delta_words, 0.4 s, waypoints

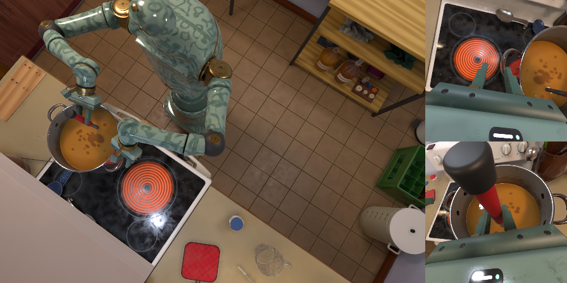R -523 1027 255, -29 59 -75, -93 0 37, 25. L -353 1039 87, -36 82 -44, -78 -1 62, 36. Base. Camera 1338, 0 99 16, 100 -1 0

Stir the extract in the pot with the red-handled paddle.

R right 40 near 80 tipaway 0 close 25 L right 1 down 1 near 1 tipaway 0 B500500500
